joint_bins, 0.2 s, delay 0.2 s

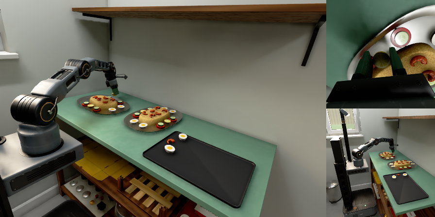R joints -25 62 41 -14 70 -119, 671 236 78, 21 -15 -97, -54 -84 1, 38. Torso joints 471. Base. Camera -201 -759 495, 78 50 -38, 57 -82 8

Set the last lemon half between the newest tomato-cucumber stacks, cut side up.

127 132 128 128 124 130 100 128 128 128 128
